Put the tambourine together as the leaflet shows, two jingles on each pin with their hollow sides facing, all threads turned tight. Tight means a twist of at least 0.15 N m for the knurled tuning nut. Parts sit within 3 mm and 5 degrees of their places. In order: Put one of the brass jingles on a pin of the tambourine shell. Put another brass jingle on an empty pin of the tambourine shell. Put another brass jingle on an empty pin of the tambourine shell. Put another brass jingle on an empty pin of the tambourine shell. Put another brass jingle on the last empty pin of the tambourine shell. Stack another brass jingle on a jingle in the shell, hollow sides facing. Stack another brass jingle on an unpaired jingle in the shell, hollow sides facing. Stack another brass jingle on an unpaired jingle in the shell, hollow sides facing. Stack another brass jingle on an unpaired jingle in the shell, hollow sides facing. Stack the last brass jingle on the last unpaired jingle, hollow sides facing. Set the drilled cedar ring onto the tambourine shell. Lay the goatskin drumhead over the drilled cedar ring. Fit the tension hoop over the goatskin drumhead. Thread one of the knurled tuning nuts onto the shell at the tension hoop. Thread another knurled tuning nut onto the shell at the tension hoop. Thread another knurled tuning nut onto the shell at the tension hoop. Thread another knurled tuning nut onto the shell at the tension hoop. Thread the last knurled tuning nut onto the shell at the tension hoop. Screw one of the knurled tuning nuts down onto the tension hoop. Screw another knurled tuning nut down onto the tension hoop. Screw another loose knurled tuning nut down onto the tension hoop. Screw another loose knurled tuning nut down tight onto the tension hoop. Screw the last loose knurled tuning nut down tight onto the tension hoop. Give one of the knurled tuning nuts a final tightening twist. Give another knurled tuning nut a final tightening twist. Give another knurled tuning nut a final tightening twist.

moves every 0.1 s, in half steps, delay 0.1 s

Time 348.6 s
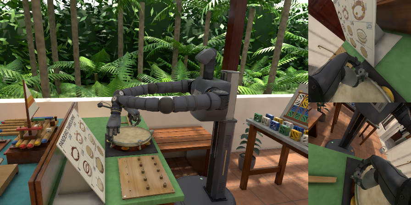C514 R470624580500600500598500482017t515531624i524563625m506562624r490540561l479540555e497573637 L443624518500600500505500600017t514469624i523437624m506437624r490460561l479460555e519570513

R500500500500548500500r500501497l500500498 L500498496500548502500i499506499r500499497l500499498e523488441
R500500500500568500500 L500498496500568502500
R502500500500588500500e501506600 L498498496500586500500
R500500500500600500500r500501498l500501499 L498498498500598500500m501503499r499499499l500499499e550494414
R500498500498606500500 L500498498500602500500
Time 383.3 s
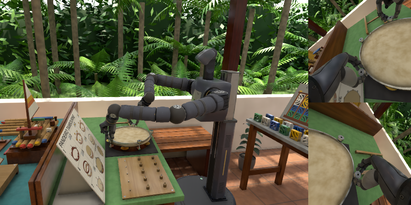C514 R469624580500600500408500540026t515526625i524567625m506567625r490543556l478542551e497555649 L442624518500600500555500417025t514473624i524432625m506433624r490457556l478459551e530576490

Rr500499505l500499504 Lm500495501r500504505l501502504
Rl500499502 Lr500502505l501501504
R500498500r500500502l501498503 L500498500t500501500r500500503l501501504
R500484500 L500482500r500499503l500500503
R498466500500498500500r500500502 L502462500500498500500r500500502
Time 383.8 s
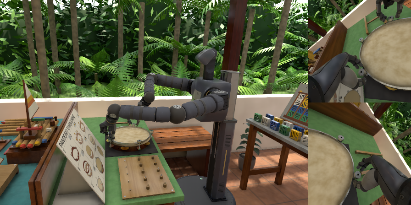C514 R469623580500600500408500540038t515521624i524573625m506573625r490541562l479538557e497555649 L442623518501600500555500417037t515479624i524427625m506427625r490459563l479461558e530576490

R488464493500484500500r500500502l500500501 L518462497498478500500l500500501
R473472485500464500500r500500502l500501501 L536476496498454500500r500501501
R461484476500448500500r500500502 L550488492500440502500r500501501
R453494472500438500500l500501501 L556496495502432500500e573472429
R449498472500434500500r500499501e501506522 L556498497502428500500
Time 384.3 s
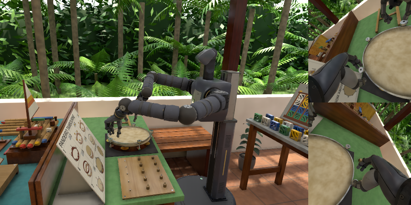C514 R463616576500600500401500511038t515520624i524573625m506573625r490541565l479539559e498553652 L450616517500600499581500441037t515479624i524427625m506427625r490460566l478461559e541572478

R449498474498434500500e501508522 L556498499502428500500
R449498472498434502500e499514516 L558498499502426500500
R447500470498432502500 L558498497502424498500
R447498470498432500500 L556498497500426498500
R449500472498434500500 L552498494500428498500
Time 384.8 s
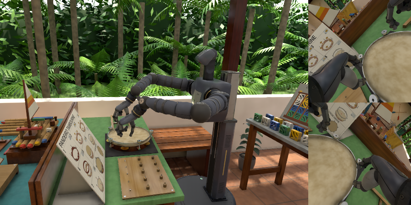C514 R449616568500600501414501450038t515520624i524573625m506573625r490540566l478539559e498556656 L466616516500600500600500506037t515479624i524427625m506427625r490460566l478461559e554565467

R451500472498436500500 L552500496500430500500
R451500474500438500500 L552500496500430500500
R457498474500440502500 L548500496500434498500
R467500480500446502500 L540500496500438496500e473490519
R477504487498460502500 L530502497500450496500e475494517
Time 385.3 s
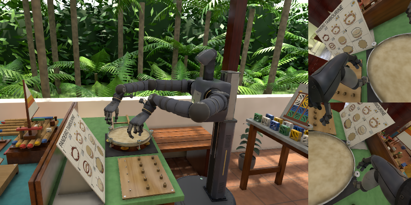C514 R436616561501600501455501411038t515520624i524573625m506573625r490540566l478539559e496567645 L479616514499600500576501565037t515479624i524427625m506427625r490460566l478461559e553565468

R484512491498478502500 L522510501498474498500
R488516495 L514516501500492498500
R494512498 L508512500
L502506500
R500500502
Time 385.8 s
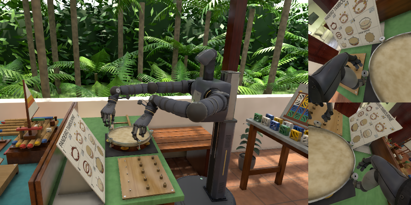C514 R433618559500600500469500405038t515520624i524573625m506573625r490540566l478539559e498571634 L484618514499600500564500577037t515479624i524427625m506427625r490460566l478461559e550565470

R500500502
hold
hold
hold
R500508500t500502500i500499500 L498506500t500499500m501501500
R500516502t500506499i499497500m500498500r500500499 L498514502t501494499i500502500m500503499r500500499l500500499
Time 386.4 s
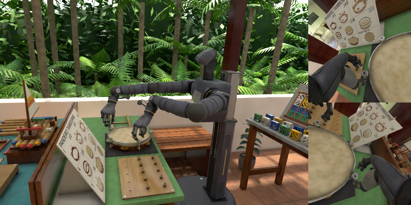C514 R433619559500600500468500405038t515520624i524573625m506573625r490540566l478539559e498571634 L483619514500600500564500577037t515479624i524427625m506427625r490460566l478461559e550565470

R500520502t500501500i500498500r500500501 L500520502t500498500i500501500m500501500r500499500l501500500
R500518500t500503500i500498500m500499500r500501500 L500518500t500494499i499503499m500503499r500500499l501500499
R500514500t500498500i501500500 L500514500t500502500i500501500m500500501r500500501l500500501
R500508500i500501500 L500510500t500502501i500500501l500500501
R500504500i500501500 Lt500503501
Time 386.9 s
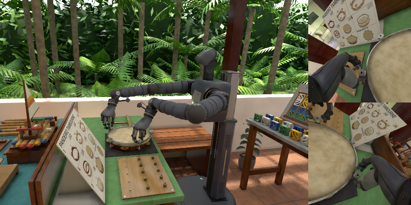C514 R433623559500600500468500405033t515523624i524571625m506572625r490541566l478539559e498574634 L483623514500600500564500577031t515476624i524429625m506429625r490460566l479461559e550567470

Rr500499500
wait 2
Rt500508500i500491500m500493500 Lt500491500i500510500m500510500
R500500502t500511500i500488500m500489500 Lt500497499i500503499m500502499
Rt500511500i500492500m500489500 Lt500491498i499505498m500505498r500500498l500500499
Rt500502499i499500499m500501499 Lt500501500i500506500m500506500r499500500l501500500
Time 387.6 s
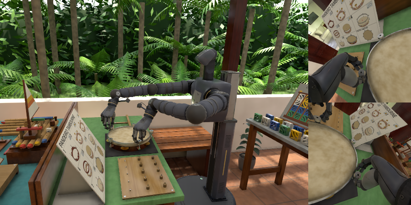C514 R433624559500600500468500405022t515528624i524564626m506565625r490540566l478539559e498574634 L483623514500600500564500577023t515473624i524435626m506434626r490460566l479461560e550567470

Rt501507497i499498498m500501498r500501498l501500498 L500500500t500495500i500504500m500504500r500500499l500500499
Rt501513495i499494497m500498497r500500497 Lt501489497i500505498m500505498r500500497l500500498
Rr500500497l501501497 Lt501486496i499505498m500504497l501500497
Rt501514496i499492498m500495499r500500497 Lt501486496i499506499m500506498r500500497
R500498498500506500500r500500497l500500498 L500500500500506500500i499506499r500500497l501499497
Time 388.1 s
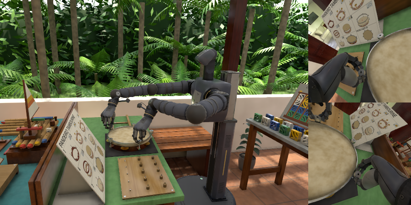C514 R433624560500600500468500405017t515531623i524563625m506563623r490540563l479540556e498574634 L483624514500600500564500577017t515470624i524438625m506438624r490460563l479461557e550567470

R500498498500518500500r500500497l500500498 L500500498500518500500
R500498498500534500500r500500497l500500498e497482532 L500500498500534500500r500500497l500500498
R500498500500554500500r500501497l500501498 L500500500500552500500r500499497l500500498
R500500500500566500500l500501498 L500500500500566500500t500485496i499506498l500500498e553494470
R500500500500572500500t503515496i499492498m500495499r500501498l500501498 L500500498500574500500m500506497r500499498l500499498
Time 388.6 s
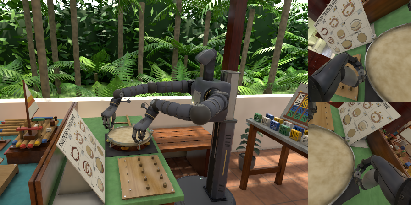C514 R433624559500600500446500416017t514530623i524562625m506562624r490540559l478540553e497571640 L483623514500600500581500559017t516470624i523439625m506438625r490460559l479460554e556567466

R500500498500572500500e501480488 L500500498500576500500t501484495
R500500498500574500500e503502478 L500500498502578500500i499507498r500499499l500499499e551498478
R500500498500576498500i498492498r500501499l500501499 L500500498502580500500e545488484
R500500498500576498500 L500500498502578500500
R500500500500574500500 L500500498502576500500t500485495r499499499l500499499
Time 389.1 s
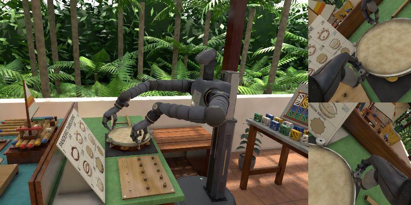C514 R433624559500600500405500469017t514530624i524562625m506561624r490541557l478542551e497566636 L483623514501600500600499490017t516470624i524439625m507438625r490458557l478459551e569566460

R500498500500572500500m499495498r499501499e515510435 L500500500502574500500
R500498500500566500500e519526433 L500500500500574500500e496500500
R500500500500554500500 L500500500500576500500
R500500502500544498500 L500500500500578500500
R502500502500530498500 L500500500500586500500e451516520
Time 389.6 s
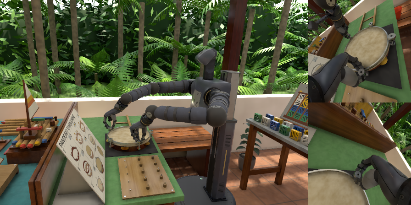C514 R433624559500600499405500530017t514530624i524562625m505561624r490543555l478542551e501569620 L483623514500600499569500428017t516469624i524438625m507438625r490458556l478458551e569566460

L500500500500596498500
L500500502500602498500e422508540
L500500502500604498500t499486496m499508497r500499500
L500500502500604498500
L502500502500604498500e415498564
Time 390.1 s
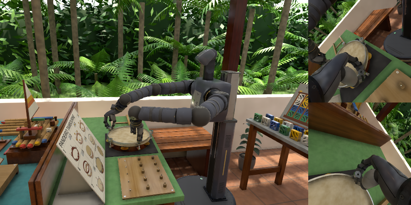C514 R433624559500600499409500542016t515530624i524562625m505561624r490543555l478542551e504570615 L483624514499600500488499401017t516469624i524438625m506437625r490457556l478458551e552570469

L502500502500590498500
L500498502498570498500
L500498502498544498500
R500500500 L502498502498518498500
hold
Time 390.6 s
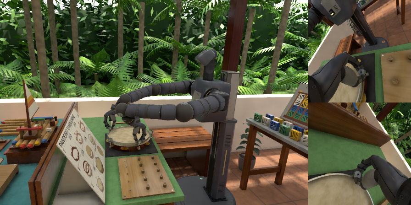C514 R433624559500600500409500542016t515530624i524562625m505561624r490543555l478542551e504570615 L483624514499600501425500433017t516470624i524439625m506438625r490457556l478458551e537570481

hold
Rm500495497r500501500
hold
Rt502510497i499495498m500497498 Lt499490497i499505498m500504498
R500500502500498500500t500502499i500499499m500499500r500499500 L500500502500498500500t500498500i500501500m500501500
R500500502500492500500t500499500i500501500m500501501 L500500502500492500500t500501500i500499500m500499500
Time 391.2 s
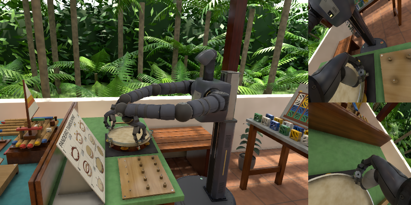C514 R433624559500600500409500541017t515530624i524563625m505561623r490543556l478542551e504570615 L483624514500600500425500434018t516471624i524439625m506438625r490457556l478458551e537570482

R500498500500480500500t500498500i500502500m500502500 L500500502500480500500t500502500i500497500m500498500
R500500500500466500500t500497500i500503500m500504500 L500500500500466500500t500503500i500496500m500496500
R500500500500444500500t500495500i500507500m500506500r500500501l500500501 L500500500500444500500t500505500i500493500m500494500r500501501l500500501e534498466
R500500500500426500500t500495500m500506501r500499504l500498503 L502500500500426500500i500493500m500494500r500502503l500502504
R502500502500416500500m501505501r500499503l501498505 L502500500500412500500m500496500r500503505l500501503
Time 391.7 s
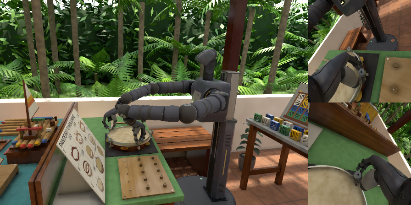C514 R432624559500600500400500508028t515525624i524569625m505567624r490542556l478542551e500570625 L483624514500600499451500413028t516476624i524432625m506432625r490457557l478458551e541570477

R502500502498412500500r500499506l501499503e487508571 L502500500502404500500r500501506l501501504e577498441
R500500500498412500500l501498503 L500500498502402502500m500499500l501500503
R500498500498414500500l501499503 L500498498500404502500r500500504l500500503
R500498500500418500500r500500502l501499504 L502498500500410500500r500500502l500500502
R500500500500424500500r500500502l500500502 L500500500500414500500r500500502e555480477
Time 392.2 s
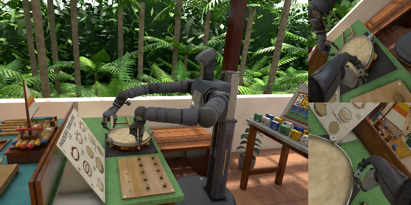C514 R433624559500600500425501434033t515523624i524571625m506571625r490541563l479539557e497573641 L483624514501600499537499407033t515477624i524429625m506429625r490459564l478460557e560569464

R500500500498436500500r500500502l500500502 L500500500500420502500l501500501
R500502500500448500500r500500502l500500501 L500498502502426502500
R500502502500458500500 L502500502502428500500l500501501
R500500500500474500500 L500500500500428500500l500501501
L500500500500428500500e498512500
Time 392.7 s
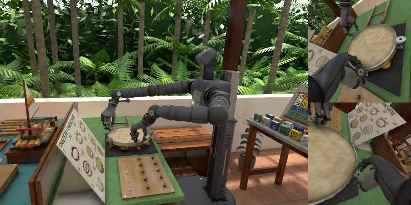C514 R433624559501600500467500406033t515523624i524571625m506571625r490540566l478539560e498577634 L483624514500600500589500455033t515477624i524429625m506429625r490459566l478460559e571565459

L500500500500424500500
L498500500500416500500
L498498500500408500500
L498498500500402500500
Re500502500 L498498502498402500500e422496540
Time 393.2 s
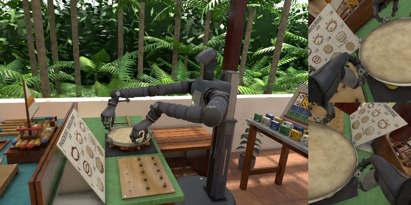C514 R433624559501600500468500405033t515523624i524571625m506571625r490540566l478539560e498577633 L483624514500600501595500530033t515477624i524429625m506429625r490459566l478461559e565567462

L498500500498418500500
L500500500498438500500
L502500500500466498500
L502500500500488498500
hold
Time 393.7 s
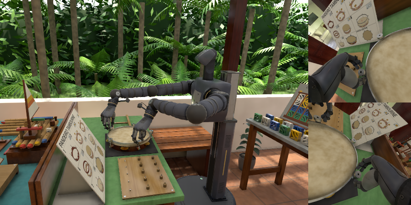C514 R433624559501600500468500405033t515523624i524571625m506571625r490540566l478539560e498577633 L483624514499600501564500577033t515477624i524429625m506429625r490459566l478461559e550567470

hold
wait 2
Rt500507500i500492500m500493500 L498500500t500492500i500508500m500508500
R498500498500502500500t500511500i500488500m500489500 L498500500500502500500t500488500i500512500m500511500
R498500498500512500500i500492500 L500500500500512500500t500499500i500501500m501500500
R500500500500524500500t501503499i499498499m500499499r500500499 L500500500500526500500t500494498i499502499m500501499r500500499
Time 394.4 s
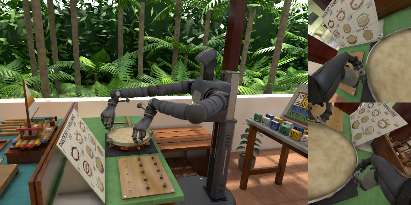C514 R433624559501600500468500405021t515528624i524564626m506564625r490540566l478539560e498577633 L483624514500600500564500577020t515471624i524436626m506436625r490459566l478461559e550567470

R500500500500544502500t502509497i499497498m500499498r500500497l501500498e492490542 L500500500500544500500t501488496i499504498m500504498r500500497l501500497e533492476
R500500500500562502500t502511497i499496498m500498498 L500500498500560500500t501482495i499509498m500509497
R502500500500572500500t502507498i499498499m500499499r500500497l501500497e495490520 L500498496500574500500m500507498r500500497
R502500498498576498500t502508498i499496499m500498499r500500497e500506502 L500500496500580502500i499506498r500500497l501499498
R500498496498578500500t502509498i499494499m499497499r500500497l501500497e503508484 L500500498502582502500l501499498
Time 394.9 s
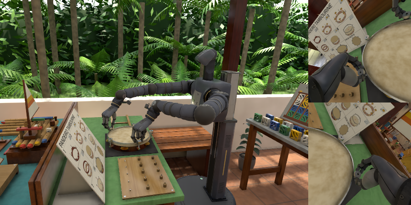C514 R433624560500600501425501434018t514531624i524564625m506563624r490540563l479539557e497576640 L483624514501600500594499533016t517469624i524438625m506437625r490459562l479461556e563567462

R500498498500578500500t502511497i499494498m499496499r500500497 L500500498502582500500t499485495r500500497l500500498
R500498498500576500500t503514496i499493498m500495499r500500497l500500498 L500500498500580500500l500500498e533490489
R498498498500574500500l500500498 L498500498500578500500r500499497l500500498
R500498498500572500500t504516496i499492498m500494498r500501497l500501498 L498500498502574500500
R500500500500568500500e517486427 L498498500502574502500r500499498l500499498
